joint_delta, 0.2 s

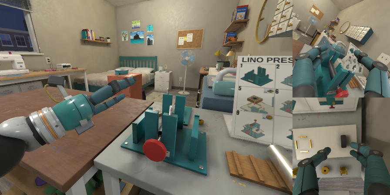R joints 69 51 -50 71 -110 71 -83, 641 -263 76, 32 13 -94, 39 -92 1, 49, tips 0 -36 146, 12 30 147, -12 30 147. L joints -31 33 -5 140 -97 -23 -117, 341 322 189, 97 1 22, -11 -83 54, 64, tips 0 41 145, 12 -40 147, -12 -40 147. Torso joints 473. Base. Head 46 19. Camera 173 67 267, 66 68 -32, 72 -70 0

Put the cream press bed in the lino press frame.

R514475498430504481452479t500510498i500493498m500493498 L480677585472427443779501i500499500m500499500 B500500500 E499500
